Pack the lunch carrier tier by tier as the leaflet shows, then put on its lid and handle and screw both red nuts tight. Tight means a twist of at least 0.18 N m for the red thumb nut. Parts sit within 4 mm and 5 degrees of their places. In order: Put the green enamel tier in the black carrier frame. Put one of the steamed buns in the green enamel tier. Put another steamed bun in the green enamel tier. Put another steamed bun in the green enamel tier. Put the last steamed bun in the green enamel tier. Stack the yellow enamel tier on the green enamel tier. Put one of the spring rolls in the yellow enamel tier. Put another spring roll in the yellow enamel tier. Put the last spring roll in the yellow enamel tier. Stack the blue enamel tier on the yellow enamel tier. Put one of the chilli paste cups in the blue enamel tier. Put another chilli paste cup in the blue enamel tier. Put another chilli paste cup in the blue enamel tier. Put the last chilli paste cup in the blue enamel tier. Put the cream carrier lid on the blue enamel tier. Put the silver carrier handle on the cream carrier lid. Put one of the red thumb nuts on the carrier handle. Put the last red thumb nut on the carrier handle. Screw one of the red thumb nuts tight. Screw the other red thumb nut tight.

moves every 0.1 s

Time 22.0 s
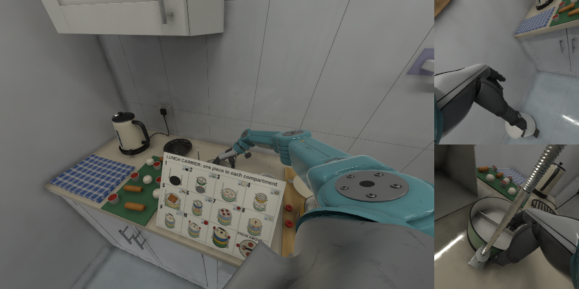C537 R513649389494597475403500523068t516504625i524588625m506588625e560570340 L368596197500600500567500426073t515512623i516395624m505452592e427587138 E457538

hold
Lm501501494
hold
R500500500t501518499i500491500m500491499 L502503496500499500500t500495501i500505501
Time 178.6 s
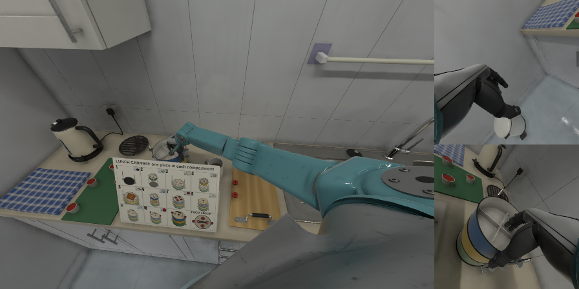C544 R452642384496600503431495572082t515497625i524595626m507594626e526580322 L352637219500600500596500471035t515488625i515418625m506456574e427598160 E469545

R503456501i500501500m500502500
R514457501499502500500t500501499i500495500m500496499
R531469503499505499500t500507499i500489500m500490499
R547485505499508499500t500508499i500489500m500489499
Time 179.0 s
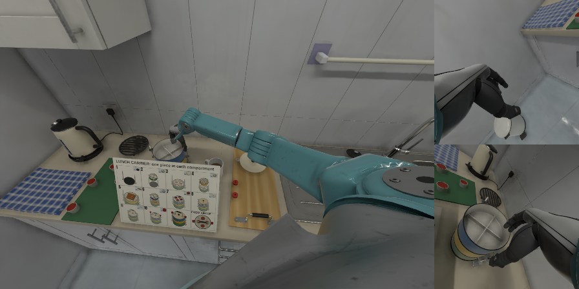C544 R460627385497600503434496575071t515502625i524587626m507588625e538578327 L352637219500600500596500471035t515488625i515418625m506456574e427598160 E469545

R554497506499509500500t500509500i500489500m500488500
R556504506499510500500t500511500i500489500m500488500
R556506506499510499500t500511500i500490500m500490500
R556506506499510499500t500510500i500495500m500495500e545499497
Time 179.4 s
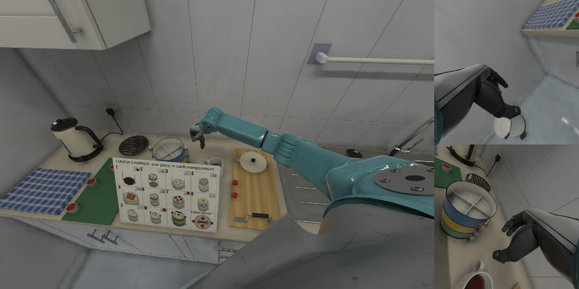C544 R484628387498600503446497584045t515514625i524575626m507574625e558581327 L352637219500600500596500471035t515488625i515418625m506456574e427598160 E469545

R556506506499509499500t500499500m500499500
R556507506499509499500t500507499i499494499m500495499
R555507506499510500500t500501500i500499500m500499500
R555508506499510500500t500505500
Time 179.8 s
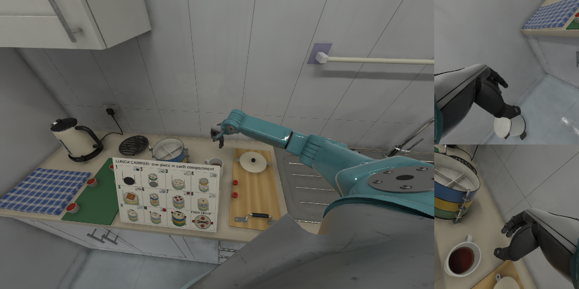C544 R507631389498600502458497591038t515518624i524571625m507572625e575579324 L352637219500600500596500471035t515488625i515418625m506456574e427598160 E469545

R555510506499509499500t501509498i500497499m500497499
R555512506500509499500t500502500i500501500m500501500
R555513506500509500500
R554514505499509500500
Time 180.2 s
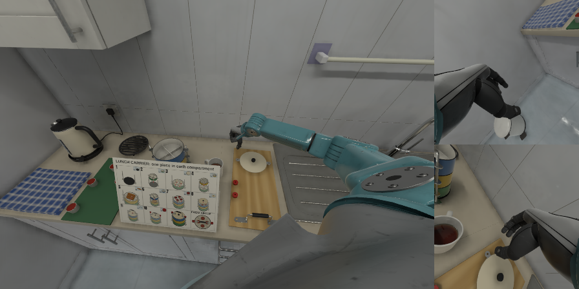C544 R530636391499600502470498595036t515521624i524572625m507573625e589576319 L352637219500600500596500471035t515488625i515418625m506456574e427598160 E469545

R554516505499510499500
R554516506499509499500
R554517506499509500500e519488492
R554517506500509500500e516488493
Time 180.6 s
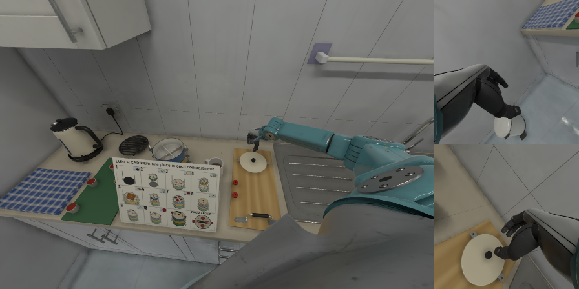C544 R552642393499600500483499599037t515520624i524573625m507573625e598572314 L352637219500600500596500471035t515488625i515418625m506456574e427598160 E469545

R553517505500509499500
R552517505499509499500
R550516505499509500500
R543513505500507500500
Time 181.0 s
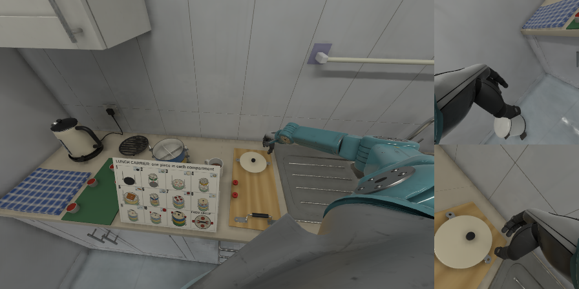C544 R574650395500600499495501600037t515520624i524573625m507573625e602569312 L352637219500600500596500471035t515488625i515418625m506456574e427598160 E469545

R532510503500505499500
R520506502500503499500
hold
hold
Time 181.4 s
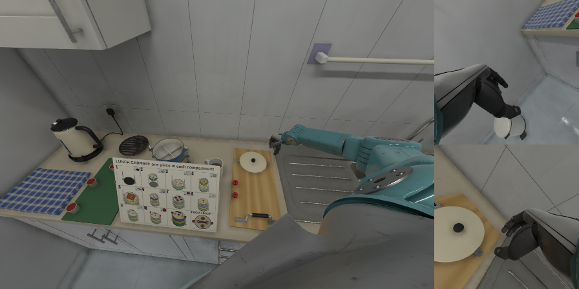C544 R581652396500600500499500600037t515520624i524573625m507573625e603569311 L352637219500600500596500471035t515488625i515418625m506456574e427598160 E469545

hold
R500500500 E506500
E526500
E555500
E588500
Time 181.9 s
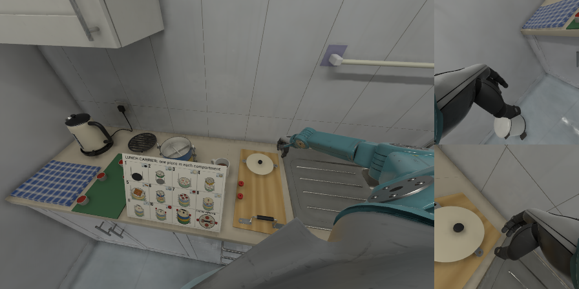C544 R595652388500600500508500600037t515520624i524573625m507573625e610569302 L351637233500600500593500462035t515488625i515418625m506456574e420598168 E474545

E616500
E638500
E651500
E653500
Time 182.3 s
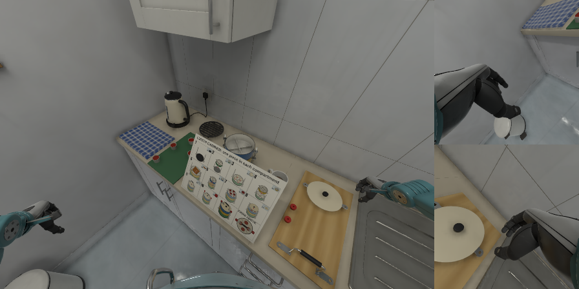C544 R663652315500600499559500581037t515520624i524573625m507573625e630569234 L374637311500600500559500419035t515488625i515418625m506456574e399598220 E505545

E645500
E627500
E601500
E567500
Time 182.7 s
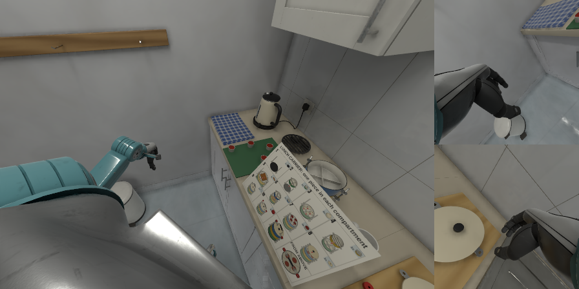C544 R682652213500600500594500535037t515520624i524573625m507573625e611569163 L438637368500600500505500400035t515488625i515418625m506456574e409598278 E539545

hold
hold
hold
hold
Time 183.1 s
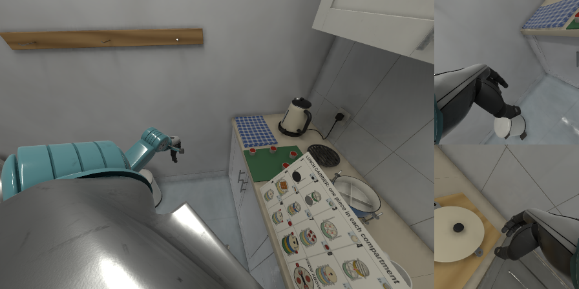C544 R679652191500600500597500523037t515520624i524573625m507573625e602569150 L456637375500600500493500400035t515488625i515418625m506456574e415598289 E546545

hold
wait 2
B500501498
B500505494
B499510487
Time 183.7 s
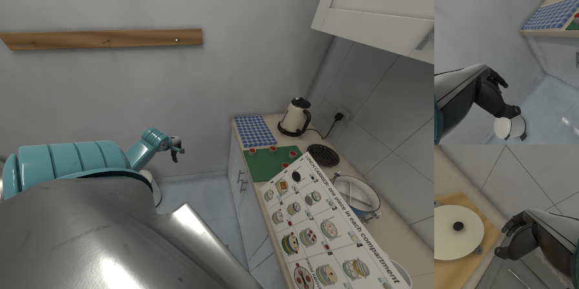C544 R679652191500600500597501523037t515520624i524573625m507573625e602569151 L456637375500600500493500400035t515488625i515418625m506456574e415598288 E546545

B499515479
B499519472
B499524465
B498529459
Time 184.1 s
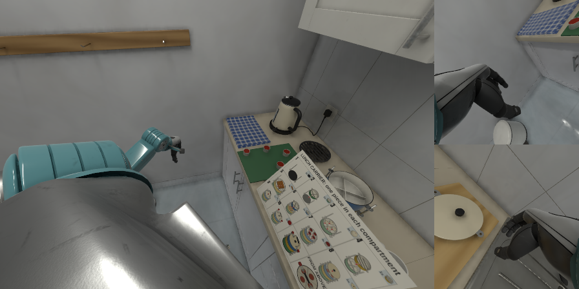C544 R679652191500600500597500523037t515520624i524573625m507573625e604569151 L456637375500600500493500400035t515488625i515418625m506456574e415598287 E546545

B498533453
B499537447
B499540442
B499544437
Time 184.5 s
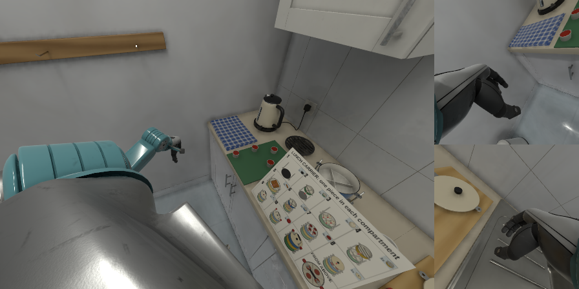C544 R679652191500600500597500523037t515520624i524573625m507573625e605569151 L456637375500600500493500400035t515488625i515418625m506456574e415598286 E546545

B499547432
B499550428
B499553425
B499555422
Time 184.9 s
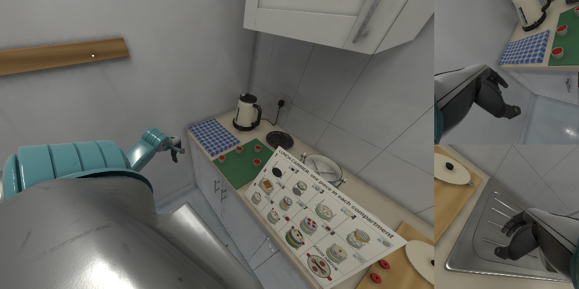C544 R679652191500600500597500523037t515520624i524573625m507573625e606569152 L456637375500600500493500400035t515488625i515418625m506456574e416598285 E546545

B500556419
B500557417
B499558417
B499558417
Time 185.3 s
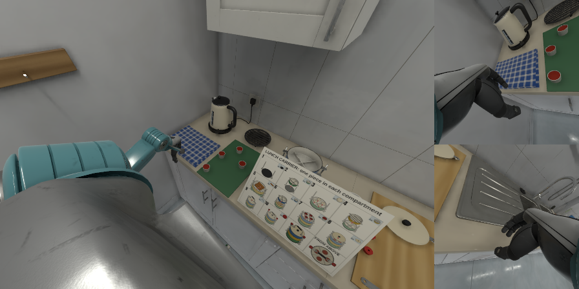C544 R679652191500600500597500523037t515520624i524573625m507573625e606569152 L456637375500600500493500400035t515488625i515418625m506456574e416598284 E546545

B500558416
B500558417
B499557418
B499555420
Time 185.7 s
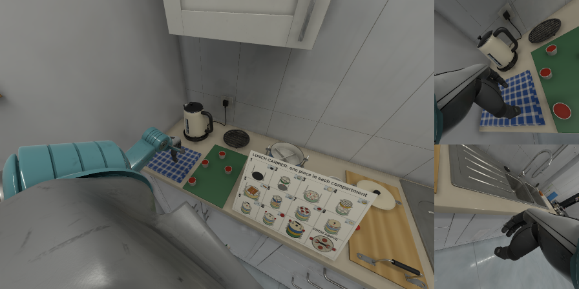C544 R679651191500600500597500523037t515520624i524573625m507573625e606569152 L456637375500600500493500400035t515488625i515418625m506456574e416598284 E546545

B499554423
B499552426
B499549430
B499546434
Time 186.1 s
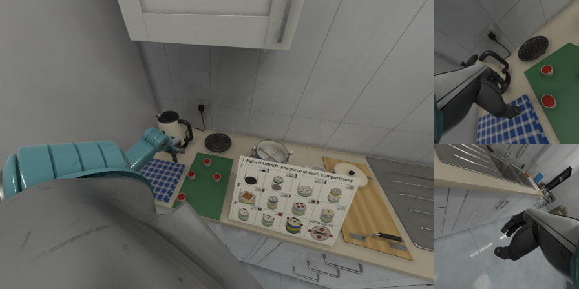C544 R679651191500600500597500523037t515520624i524573625m507573625e606569151 L456637375500600500493500400035t515488625i515418625m506456574e416598285 E546545

B499542439
B499539444
B499535449
B499531455
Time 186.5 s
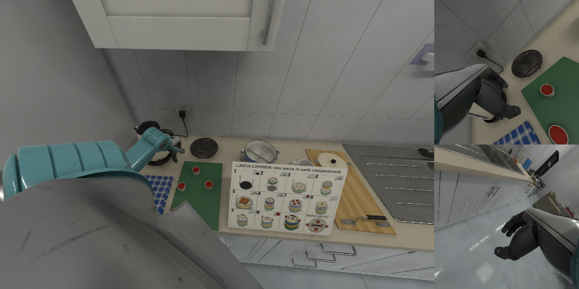C544 R679651191500600500597500523037t515520624i524573625m507573625e604569151 L456637375500600500493500400035t515488625i515418625m506456574e416598286 E546545

B499527462
B498522468
B499517475
B499512482
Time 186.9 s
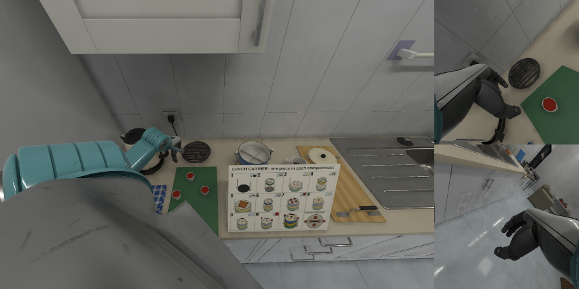C544 R679651191500600500597500523037t515520624i524573625m507573625e603569150 L456637375500600500493500400035t515488625i515418625m506456574e416598288 E546545

B499508489
hold
hold
hold
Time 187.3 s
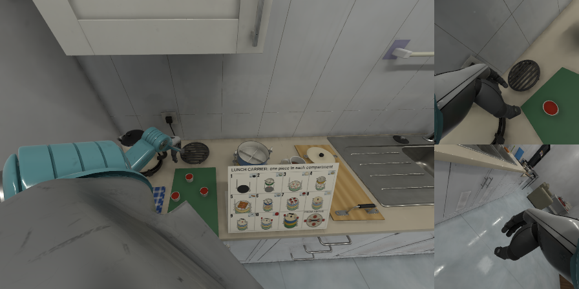C544 R679652191500600500597500523037t515520624i524573625m507573625e602569150 L456637375500600500493500400035t515488625i515418625m506456574e415598289 E546545

hold
hold
L500502500
L504508497499498499500
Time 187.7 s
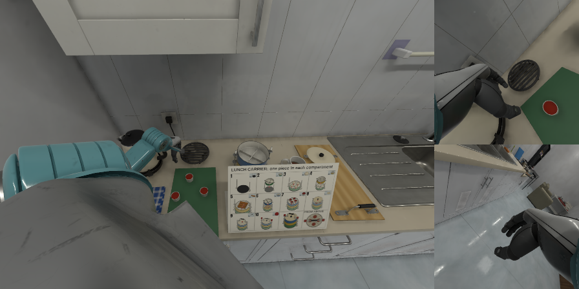C544 R679652191500600500597500523037t515520624i524573625m507573625e602569150 L456638375500600500493500400035t515488625i515418625m506456574e415598289 E546545

L508517494498496497500
L512529490496493495500
L515538487495491494500
L516540486495490494500
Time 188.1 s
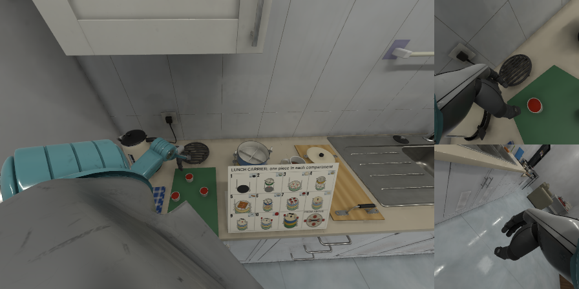C544 R679652191500600500597500523037t515520624i524573625m507573625e602569150 L461651370507600494503494400035t515488625i515418625m506456574e421603285 E546545

L516538487495491494500
L513530490496493495500
L508521493497495497500
L504510497
